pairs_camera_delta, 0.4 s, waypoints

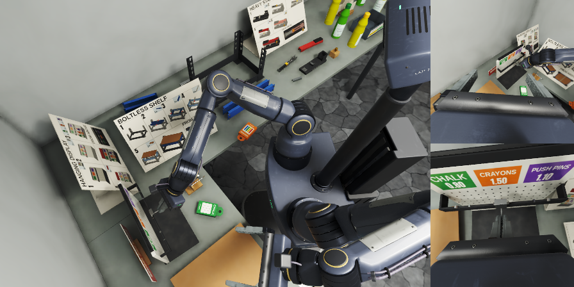R -204 244 979, -47 69 55, -55 -72 43, 3. L 51 268 619, -83 10 55, 22 -85 48, 110. Base. Camera 1149, -3 -50 -87

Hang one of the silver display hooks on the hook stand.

R: position x=-4 y=+7 z=+7 rotation rx=-0.4 ry=+0.3 rz=-0.1 grip=-3 | L: position x=+0 y=+0 z=+0 | base forward=+1 left=+0 turn_left=+0.0
